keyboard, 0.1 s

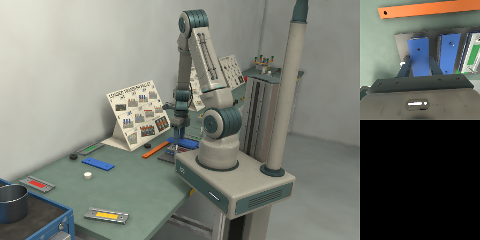R 35 600 1436, 0 100 -1, 46 0 89, 47. Base. Camera 691, 2 33 94, 100 -7 0

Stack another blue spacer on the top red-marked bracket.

> f1 x10
